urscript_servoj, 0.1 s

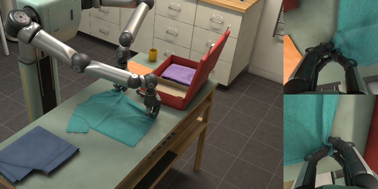R joints 55 -19 -3 31 -21 -84 -52, 682 65 23, -1 18 -98, -2 98 18, 0, tips 0 -8 146, 23 0 146, 0 9 149, -23 -2 145. L joints 94 34 -120 118 -60 -9 -115, 411 143 25, -1 -6 -100, -26 -96 6, 0, tips 0 8 146, 23 -2 145, 0 -10 148, -23 0 145. Torso joints 744. Base. Camera 1439 -1212 1190, -44 69 -58, 82 57 5
servoj([0.9573, -0.3346, -0.0578, 0.5387, -0.3741, -1.4685, -0.9122]) # right
rq_move(255) # right
set_thumb([0.000, -0.008, 0.146]) # right
set_index([0.023, 0.000, 0.146]) # right
set_middle([0.000, 0.009, 0.149]) # right
set_ring([-0.023, -0.002, 0.145]) # right
servoj([1.6331, 0.6014, -2.0887, 2.0646, -1.0557, -0.1593, -2.0061]) # left
rq_move(255) # left
set_thumb([0.000, 0.008, 0.146]) # left
set_index([0.023, -0.002, 0.145]) # left
set_middle([0.000, -0.010, 0.148]) # left
set_ring([-0.023, 0.000, 0.145]) # left
set_torso([0.744])
set_base([0.000, 0.000, 0.0000])

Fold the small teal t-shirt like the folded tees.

servoj([0.9380, -0.3300, -0.0072, 0.5741, -0.4035, -1.4701, -0.9209]) # right
set_thumb([0.000, 0.003, 0.141]) # right
set_index([0.023, -0.002, 0.145]) # right
set_middle([0.000, -0.002, 0.145]) # right
servoj([1.6467, 0.5673, -2.0731, 2.0527, -1.0904, -0.1230, -1.9623]) # left
set_thumb([0.000, -0.004, 0.140]) # left
set_index([0.023, -0.001, 0.145]) # left
set_middle([0.000, 0.000, 0.145]) # left
set_base([0.000, 0.000, 0.0001])
